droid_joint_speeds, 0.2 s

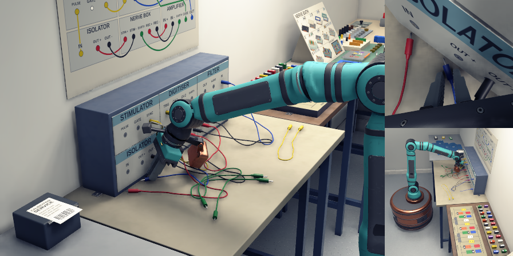R joints -16 0 112 17 41 121, 694 223 23, 38 31 -87, 86 -47 21, 17. Camera -421 1144 760, 66 -65 -38, -70 -71 -2

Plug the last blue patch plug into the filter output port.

[0.00, 0.00, 0.01, 0.00, -0.01, 0.00, 0.85]
